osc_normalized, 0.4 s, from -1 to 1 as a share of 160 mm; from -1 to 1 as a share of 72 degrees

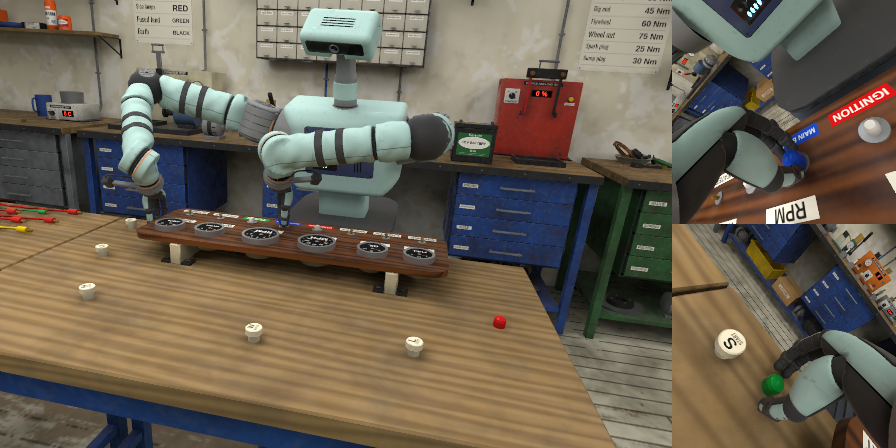R 306 -435 16, 0 -1 -100, -99 -17 0, 34, tips 13 16 105, 20 62 105, 6 62 106. L 335 -85 74, -4 0 -100, 94 33 -3, 14, tips 13 -25 104, 20 -52 105, 5 -51 105. Base. Camera 1295 215 390, -94 -17 -30, -20 98 6

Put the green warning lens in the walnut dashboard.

[-0.001, -0.002, -0.005, 0.002, 0.008, 0.000, 0.97, 0.003, 0.059, -0.013, 0.000, -0.035, -0.002, 0.000, -0.039, -0.010, 0.004, 0.001, 0.001, 0.000, 0.000, 0.000, 0.54, -0.003, 0.070, 0.014, 0.012, -0.051, 0.010, 0.000, -0.037, 0.006, 0.000, 0.000, 0.000]
